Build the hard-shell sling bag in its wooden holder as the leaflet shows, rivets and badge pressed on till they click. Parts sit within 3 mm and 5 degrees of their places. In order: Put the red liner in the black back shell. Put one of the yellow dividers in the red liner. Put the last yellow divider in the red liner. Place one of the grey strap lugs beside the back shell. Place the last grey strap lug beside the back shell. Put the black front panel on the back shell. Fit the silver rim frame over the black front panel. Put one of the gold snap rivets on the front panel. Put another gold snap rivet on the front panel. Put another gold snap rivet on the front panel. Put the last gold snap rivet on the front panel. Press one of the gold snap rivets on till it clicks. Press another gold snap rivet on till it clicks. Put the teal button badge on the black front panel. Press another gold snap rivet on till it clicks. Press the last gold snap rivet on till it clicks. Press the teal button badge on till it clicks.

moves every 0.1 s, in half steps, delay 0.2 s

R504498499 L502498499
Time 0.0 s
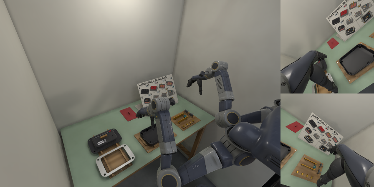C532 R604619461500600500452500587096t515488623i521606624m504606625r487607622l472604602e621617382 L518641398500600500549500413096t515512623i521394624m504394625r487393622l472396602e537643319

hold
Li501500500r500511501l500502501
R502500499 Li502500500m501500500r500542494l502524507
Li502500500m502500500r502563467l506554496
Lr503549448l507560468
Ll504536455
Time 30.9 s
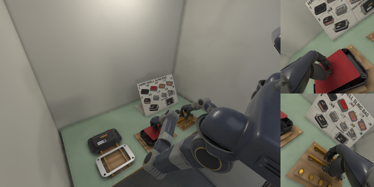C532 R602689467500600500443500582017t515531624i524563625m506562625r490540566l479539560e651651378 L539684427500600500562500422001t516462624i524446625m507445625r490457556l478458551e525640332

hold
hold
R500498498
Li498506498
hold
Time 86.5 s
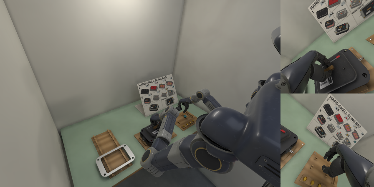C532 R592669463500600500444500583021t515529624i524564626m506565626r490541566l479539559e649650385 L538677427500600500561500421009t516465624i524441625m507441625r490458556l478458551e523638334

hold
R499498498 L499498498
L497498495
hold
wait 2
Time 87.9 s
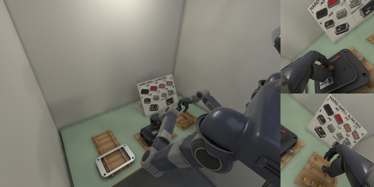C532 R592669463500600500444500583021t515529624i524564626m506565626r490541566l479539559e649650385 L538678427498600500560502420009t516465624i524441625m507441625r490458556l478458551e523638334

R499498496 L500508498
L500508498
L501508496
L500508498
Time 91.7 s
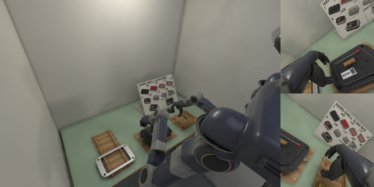C532 R572669447496600497446500584047t515516624i524577626m506578626r490541566l479539559e645650385 L516671410503600504561501421046t515484624i524423625m507422625r490460566l479461560e523644310

R398502420494506507500 L390498416503496495500e512500441
R398502420494504507500 L390500416504498493500e502494449
R398502420496504507500 L390500416504498493500e490488456
R398502420496506507500 L390500416503496495500e481482460
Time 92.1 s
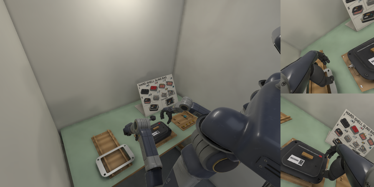C532 R551670432492599494450501586047t515516624i524577626m506578626r490541566l479539559e639648391 L494671395507600506563500422046t515484624i524423625m507422625r490460566l479461560e526645299

R398502420494506507500 L393498415503496495500
R398500420494506509500 L393498415503498495500
R399508423496504507500 L392500417503498495500
R403522425497504505500 L394500419503496495500e454462479
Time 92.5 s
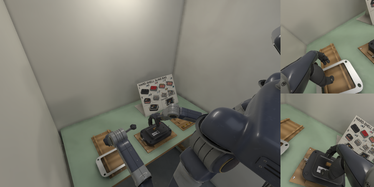C532 R528671415487599491453502588047t515516624i524577626m506578626r490541566l479539559e623643397 L470672377512599509564499423046t515484624i524423625m507422625r490460566l479461560e523641290

R410540431497504505500 L408518429503496495500e460468486
R422560440 L442558451e481488502
R443568456 L475584477
R472558479 L494574492500500500500
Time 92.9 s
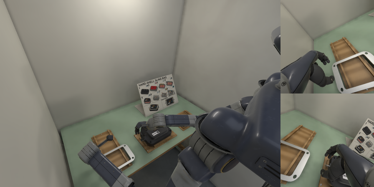C532 R505676399483598489456502590047t515516624i524577626m506578626r490541566l479539559e604634394 L447673360516598512566498425046t515484624i524423625m507422625r490460566l479461560e514634285

R495544497 L502550499
R505526503 L504528501
R506512501 L504512501
hold
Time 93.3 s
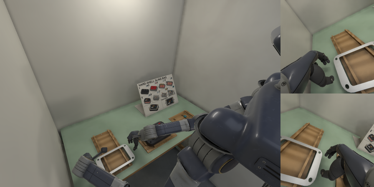C532 R496689393483598489456502590047t515516624i524577626m506578626r490541566l479539559e595631388 L443689357518598512566497425046t515484624i524423625m507422625r490460566l479461560e515636288

hold
R502500499
hold
hold
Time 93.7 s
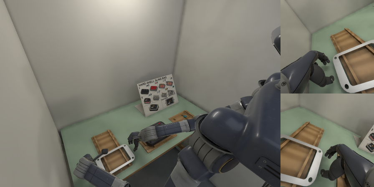C532 R497691393482598489456502590047t515516624i524577626m506578626r490541566l479539559e596631388 L443691357517598512566498425046t515484624i524423625m507422625r490460566l479461560e515636288

hold
R504498501
R506498501 L506498501
R506498501
hold
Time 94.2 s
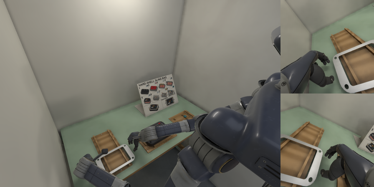C532 R497691393482598489456502590047t515516624i524577626m506578626r490541566l479539559e596631388 L443691357517598512566498425046t515484624i524423625m507422625r490460566l479461560e515636288

hold
hold
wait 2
R507508498500498500500 L508504494500498500500
R509518496 L513514491
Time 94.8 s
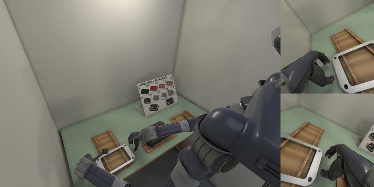C532 R497691393483598489456502590047t515516624i524577626m506578626r490541566l479539559e596631388 L443691357517598512566498425046t515484624i524423625m507422625r490460566l479461560e515636288

R507526498 L512522495
R501524496 L509524498
R497518497 L508518502
R497510497 L507510504
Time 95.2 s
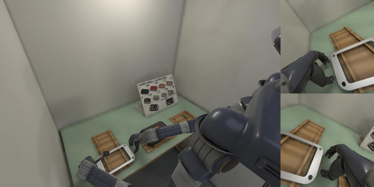C532 R498695392483598489455503589047t515516624i524577626m506578626r490541566l479539559e596632387 L445695356517598512567498425046t515484624i524423625m507422625r490460566l479461560e517638288

R494502492 L511502507
R492500490 L515498508
R492498492 L515498508i500499500
R494496492500498502500 L515500508500500500500
